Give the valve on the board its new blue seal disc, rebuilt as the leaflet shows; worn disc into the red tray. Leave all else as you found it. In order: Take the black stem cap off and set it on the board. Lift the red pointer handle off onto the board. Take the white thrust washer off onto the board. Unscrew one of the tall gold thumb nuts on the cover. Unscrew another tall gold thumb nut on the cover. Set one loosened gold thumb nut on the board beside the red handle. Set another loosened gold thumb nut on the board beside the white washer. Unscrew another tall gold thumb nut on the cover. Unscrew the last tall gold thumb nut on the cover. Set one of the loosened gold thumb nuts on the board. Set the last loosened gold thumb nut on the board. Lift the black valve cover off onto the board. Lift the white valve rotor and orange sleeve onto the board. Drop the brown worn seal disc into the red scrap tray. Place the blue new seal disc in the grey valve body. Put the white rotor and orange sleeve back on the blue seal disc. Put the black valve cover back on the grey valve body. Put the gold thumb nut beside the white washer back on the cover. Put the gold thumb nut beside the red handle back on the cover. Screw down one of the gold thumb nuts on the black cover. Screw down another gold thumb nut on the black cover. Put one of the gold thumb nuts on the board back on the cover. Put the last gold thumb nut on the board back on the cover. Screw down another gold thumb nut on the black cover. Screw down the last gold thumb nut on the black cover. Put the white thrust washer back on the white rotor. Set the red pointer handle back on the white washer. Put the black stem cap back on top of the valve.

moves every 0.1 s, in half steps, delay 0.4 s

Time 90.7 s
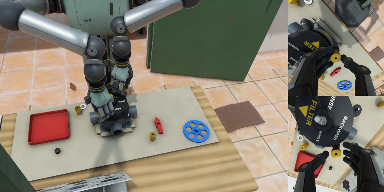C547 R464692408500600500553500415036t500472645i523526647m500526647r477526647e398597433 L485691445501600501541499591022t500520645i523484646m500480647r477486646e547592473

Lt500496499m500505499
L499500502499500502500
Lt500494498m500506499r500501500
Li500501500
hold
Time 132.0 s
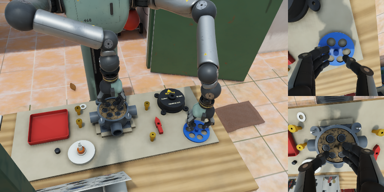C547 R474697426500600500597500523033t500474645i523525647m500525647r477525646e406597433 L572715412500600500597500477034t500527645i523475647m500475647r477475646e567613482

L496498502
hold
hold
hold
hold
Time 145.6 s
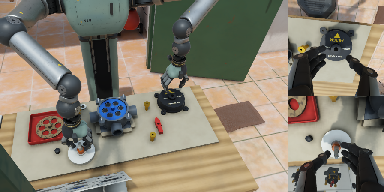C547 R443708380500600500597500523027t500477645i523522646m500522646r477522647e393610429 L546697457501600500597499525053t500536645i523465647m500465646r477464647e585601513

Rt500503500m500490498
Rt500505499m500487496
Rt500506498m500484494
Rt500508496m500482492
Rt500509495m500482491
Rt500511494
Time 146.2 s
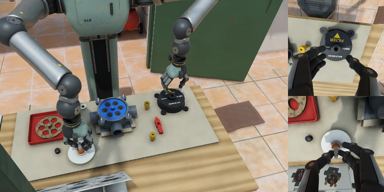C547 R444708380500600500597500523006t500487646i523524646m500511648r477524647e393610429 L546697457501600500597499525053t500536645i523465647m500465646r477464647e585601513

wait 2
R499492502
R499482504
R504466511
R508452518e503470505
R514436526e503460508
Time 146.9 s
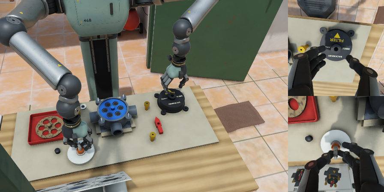C547 R443708380500600500597500523005t500487645i523525646m500509647r477524647e393610429 L546697457501600500597499525053t500536645i523465647m500465646r477464647e585601513

R519422533e507446514
R527416545e508440518
R532418555e513434522
R538428566e517438523
R544444574e520452520
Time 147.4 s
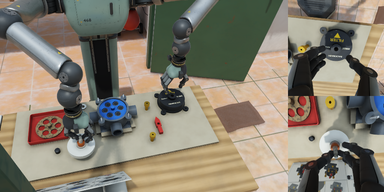C547 R447694385500600500597500523005t500487645i523525646m500510647r477524647e392600431 L546697457501600500597499525053t500536645i523465647m500465646r477464647e585601513

R549464580e525460520
R552478583e529468518
R552490586502498501500
R551498585
R543504572
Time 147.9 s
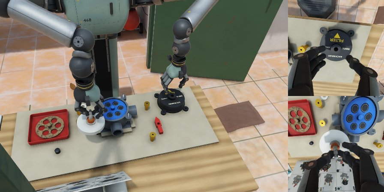C547 R457678401500600499597500523005t500487645i523525646m500510647r477524647e394587436 L546697457501600500597499525053t500536645i523465647m500465646r477464647e585600513

R535504557
R521502537
R513502525
R505500512
hold
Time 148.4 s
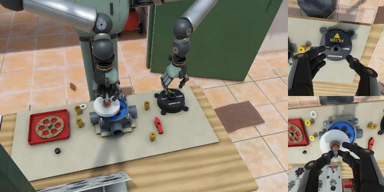C547 R471677422499600500597501524005t500487645i523525646m500510648r477524647e402583439 L546697457501600500597499525053t500536645i523465647m500465646r477464647e585601513

hold
R500502503 L497508503
R506508502 L497520503
R506516502 L497534503
R504520501 L499544502
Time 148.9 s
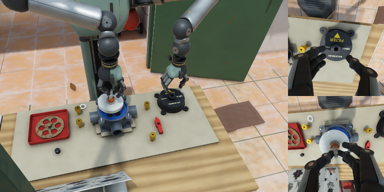C547 R474678426499600500597500524005t500487645i523525646m500510648r477524647e404583439 L546697457501600500597499525053t500536645i523465647m500465646r477464647e585601513

R500522503 L496548502
R499520502498500499500 L496542502
R497520503 L497528503
R496520502 L497514503
R496522502t500502501m500497498e510508498 L499504502
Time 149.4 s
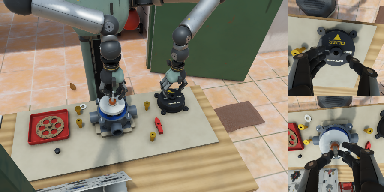C547 R476682426499600500597500524005t500487645i523525646m500510648r477524647e406586438 L546706457501600500597499525053t500536645i523465647m500465646r477464647e585604511

R499510502t500503502m500495498
Rt500505501m500494497 L499498502
Rt500509500m500492497
Rt500512497m500491496
Rt500514494m500489496
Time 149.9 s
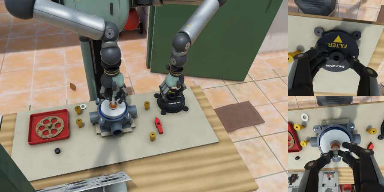C547 R476688426500600500597500524006t500486646i523525646m500510647r477524647e407588437 L546712457501600500597499525053t500536645i523465647m500465646r477464647e585607509

R502502501t500504497m500499500 Lt500498500i500502500m500502500r500502500
Rt500501499m500499500 Lt500495500i500505500m500505500r500505500
Rt500499501m500500499 Lt500491500i500509500m500508500r500509500
Rt500499501i500501500r500501500 Lt500489500i500511500m500511500r500511500
Ri500502500m500501500r500502500 Lt500495500i500503500m500503500r500503500
Rt500500499m500502500 Lt500490498i500505499m500505499r500505499
Rt500498499i500504500m500504500r500504500 Lt500479492i500510497m500510497r500510497
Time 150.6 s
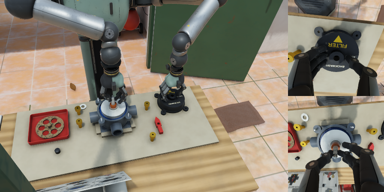C547 R476688426500600500597500524007t500485647i523525646m500510647r477524647e407588437 L545712457501600500597499525049t500534645i523468647m500468647r477467647e585607509

Rt500494498i500507500m500509500r500507500 Lt500468485i500517495m500518495r500516495
R497498503t500489497i500510500m500512500r500509500 Lt500469485i500514495m500520494r500514495
R496490502t500485496i500511500m500513500r500510500 Lt500472487i500511497m500526492r500512497
R496480502t500491498i500507500r500506500 Lt500475489i500505499m500528492r500511497
R496464502500498500500t500496500i500503500r500502500 Lt500476490i500502500
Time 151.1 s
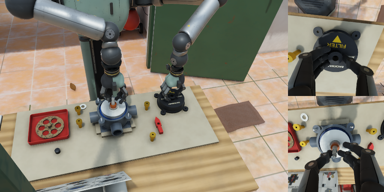C547 R476688426500600500597500524015t500481647i523529646m500514647r477528647e408589437 L546712457500600500597500525033t500522643i523483644m500471646r477481644e585607509

R493454502500496500500t500501501i500499500r500499500 Lt500478491i500499500m500526492r500509497
R478452504500484500500i500498500r500498500 Lt500480492i500498501m500525493r500508498
R455460509500468500500i500497500r500497500 Lt500481493i500497501m500522494r500506498
R427482513500444500500t500501500i500497500r500497500 L494488500t500483494r500505499
R408506517503426500500i500497500r500497500e422482506 L493474499t500484495i500497501m500521495r500504499
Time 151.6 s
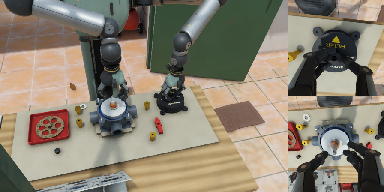C547 R476683426500600500597500525038t500470645i523538646m500526647r477537647e407586438 L546712457500600500597500525032t500521643i523491642m500471647r477483645e585607510

R399534518503414500500i500497500r500497500e422494504 L484448494t500486495e490470496
R405556517500410500500i500497500r500497500e432510499 L472422489t500487496i500498501m500521495r500504499e485458492
R409576519500404500500i500497500r500496500e440524492 L452408482t500488496i500498501m500518495r500503499e474450478
R416582517500406500500i500496500e450532490 L432408475t500489496i500498501e462448461
R423582515503412500500r500497500e457534491 L414412464t500489497i500498501m500516496r500502500e447444445
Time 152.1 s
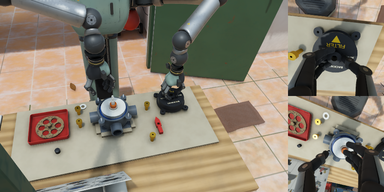C547 R457680429500600500569500572037t500472645i523534646m500527647r477533647e388579441 L544707456500600500597500525033t500522644i523488643m500471647r477482645e585605509

R433574513501424498500i500496500r500497500e457544489 L402416459t500490497m500517495e430428441
R451554510500444500500e462548485 L398420458t500491497i500498500m500518495r500501499e423428443
R469532508500464500500i500497500 L398422458t500491497i500498500m500516496r500501499e422442447
R486514504500482500500 L400430460t500492497m500515496e412440455
L395436458t500491497m500517495e402440457
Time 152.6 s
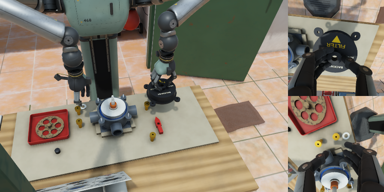C547 R437699433500600500500500600037t500472645i523530647m500527647r477529647e376585439 L528685450501600500597499525034t500523644i523486644m500471647r477482645e577593503

L394454457t500490497e405464451
L390472456t500488496i500501500m500518495r500502499e404486445
L391490455e406500444
L400500460t500486496i500503500m500519495r500503500e410508450
L427506473e434510466
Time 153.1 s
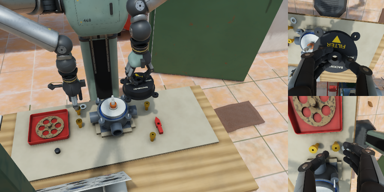C547 R432706434500600500477500597037t500472645i523527646m500527647r477527647e370592437 L497666437501600500597499525034t500523644i523484645m500472647r477482645e549573486

L457504486
L483500495t500489496i500500499m500515496
R502498504 L497498500t500491497i500498500m500514496r500502499
Lt500493498i500497501m500513497r500501500
Lr500500499
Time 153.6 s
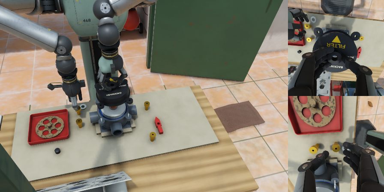C547 R431706434500600500477500597037t500472645i523527646m500527647r477527647e370592437 L475666427501600501597499525033t500523645i523486645m500472647r477482646e530574476

Lt500493498m500515496
hold
R503498503 L503498505m500516496
Lt500492498
R503498503 L505496504m500517496
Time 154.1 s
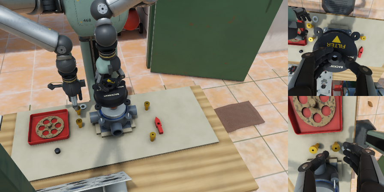C547 R431706434500600500477500597037t500472645i523527646m500527647r477527647e370592437 L473666427501600501597499525034t500523645i523484645m500472647r477482645e527575475

L503496503m500516496
Lm500515496
Lm500512497r500500501
R500504503 L502500504500498500500t500492498
R503514503 L502506507501498498500i500499500
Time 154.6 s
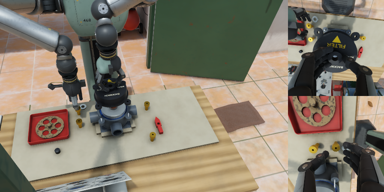C547 R432706434500600500477500597037t500472645i523527646m500527647r477527647e370592437 L474666427501600500597499525034t500524645i523484645m500473647r477482645e528575475

R503528503e506528487 L502516507503498500500t500493498m500512497
R503538503e502546483 L502528507503498500500m500511497r500499500
R502536501e499546486 L503536505t500494498i500499500
R502524501 L502538504
R502512504 L502538504m500513497
L502538504t500493498m500514496
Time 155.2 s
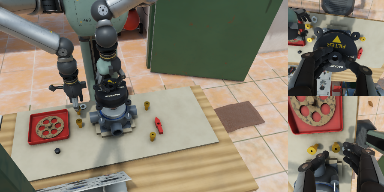C547 R432709434500600500477500597037t500472645i523527646m500527647r477527647e371595436 L474668428501600502597499526034t500524645i523483645m500472647r477482646e528576474

L502538504t500492498i500501500m500515496r500501500
L500534503t500491498
L500530503m500515496
L500522503t500490497
L500520503t500491497m500512497
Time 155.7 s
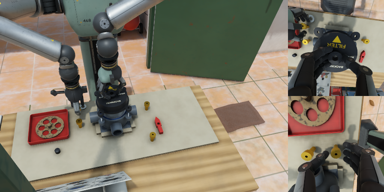C547 R432715434500600500477500597037t500472645i523527646m500527647r477527647e371602434 L474680428501600503596498527034t500525645i523482645m500473647r477481646e529582471

L500518503t500492498m500511497e492508493
L500516503i500499500r500499500
L500510503t500493498m500511497
L500506503
hold
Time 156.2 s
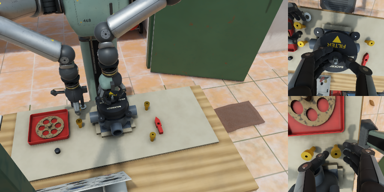C547 R432715434500600500477500597037t500472645i523527646m500527647r477527647e371601434 L474688428501600502596498527034t500525645i523483645m500473647r477482646e528587468

Lt500492498m500513497
Lt500491498i500501500r500501500
Lt500490497m500514496
Rt500509500i500503500m500491500r500502500
Lm500513497
hold
Ri500501500
Rt500504499m500496499
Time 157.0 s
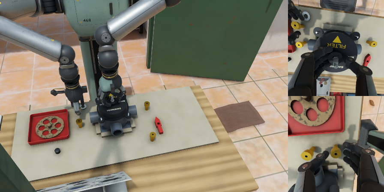C547 R432715434500600500477500597037t500472645i523527646m500527647r477527647e371601434 L474691428501600502596499527034t500525645i523483645m500473647r477481646e528588468

Rt500506498m500494498
Rt500507498m500491498
Rt500508497m500490497 Lt500491498m500512497
Rm500488497
Rt500508497m500486496
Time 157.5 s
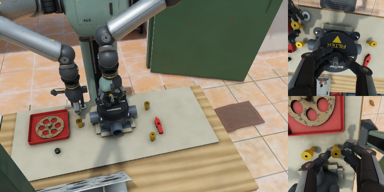C547 R432715434500600500477500597024t500479646i523529647m500520647r477529647e371601434 L474691428501600502596499527034t500525645i523483645m500473647r477481646e528588468

hold
hold
L502502501t500496499m500506499
Lt500500499m500501500
Lt500501500i500499500m500499500r500499500
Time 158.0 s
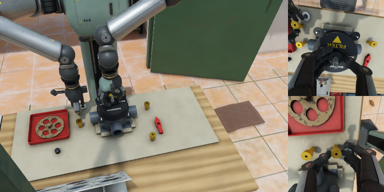C547 R432715434500600500477500597021t500480645i523529647m500520647r477529647e371601434 L474691428501600502596499527034t500525645i523483645m500473647r477481646e528588468

hold
Lt500501500i500498500m500499500r500498500
Lt500501500i500498500m500499500r500498500
Lt500505500i500494500m500495500r500494500
Lt500509500i500488501m500490500r500489501
Lt500510500i500485501m500486500r500487501
Lt500507500m500486500
R500492500 Lm500489499r500493500
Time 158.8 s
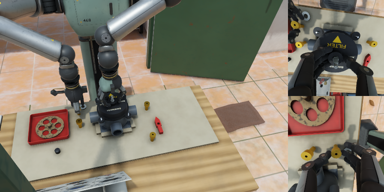C547 R432715434500600500477500597021t500480645i523529647m500519647r477529647e371601434 L474691428501600502596499527038t500527645i523481645m500472647r477480646e528588467

R502484501500496500500 Lt500501499r500494500
R503470503500488500500 Lm500498499
R505458504498476499500 Lm500505500r500495500
R507448504500456500500 L502492504m500508501r500496501
R513442503500440500500 L502480504m500508501
